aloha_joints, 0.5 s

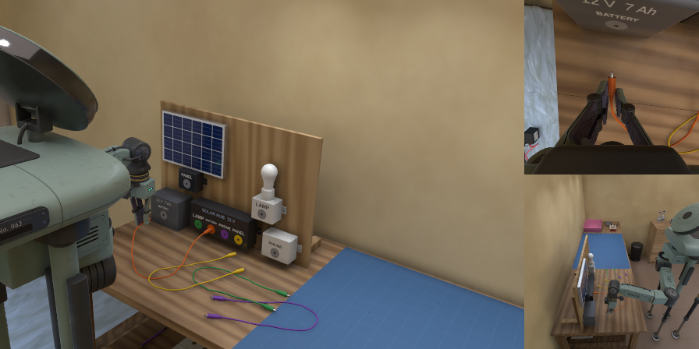R joints -81 93 80 91 -91 -95 -19, 695 317 70, 9 1 -100, 14 -99 1, 11. Torso joints 591. Base. Camera -329 -792 809, 79 50 -36, 56 -83 6
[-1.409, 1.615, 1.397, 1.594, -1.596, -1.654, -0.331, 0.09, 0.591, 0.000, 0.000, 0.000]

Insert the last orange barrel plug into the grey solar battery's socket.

[-1.317, 1.617, 1.428, 1.458, -1.582, -1.619, -0.145, 0.00, 0.590, 0.000, 0.000, 0.000]
